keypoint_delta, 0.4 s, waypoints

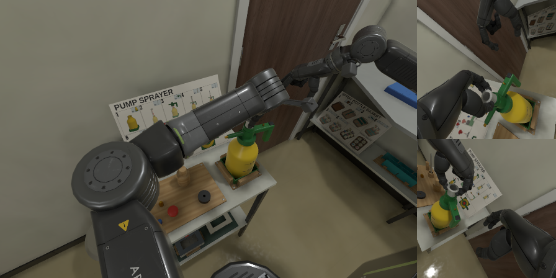R 294 405 526, 0 100 0, -86 0 51, 55, tips 15 12 125, 24 82 126, 6 82 125, -10 40 66, -21 39 60. L 145 427 440, -5 100 8, -18 7 -98, 20, tips 15 -29 124, 24 -64 125, 6 -64 125, -10 -43 56, -22 -42 51. Base. Camera 703, 3 76 64, 100 -3 0

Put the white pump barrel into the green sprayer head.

R500499499495500503503500499t500500500i500500500m500500500r500499500l499500500 L500511500502500513497502486t501490497i499504499m500504498r500500500l501500501 B500500500
